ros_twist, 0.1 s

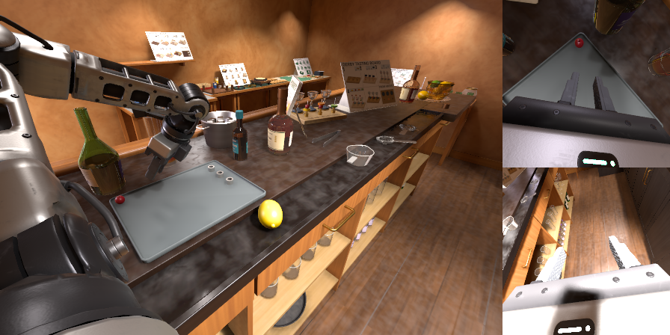R 530 -232 247, 84 12 -53, 14 -99 0, 76. L 243 583 97, -38 42 -82, 79 61 -5, 26. Base. Head 48 30. Camera 101 67 383, 58 64 -50, 74 -67 0

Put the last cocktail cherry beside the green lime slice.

right_twist: {linear: {x: 0.000, y: 0.000, z: 0.000}, angular: {x: 0.00, y: 0.00, z: 0.00}}
right_gripper: {position: 0.076}
left_twist: {linear: {x: -0.144, y: 0.100, z: -0.045}, angular: {x: 0.11, y: 0.07, z: 0.68}}
left_gripper: {position: 0.026}
cmd_vel: {linear: {x: 0.000, y: 0.000}, angular: {z: 0.00}}
head: {pan: 0.00, tilt: 0.00}
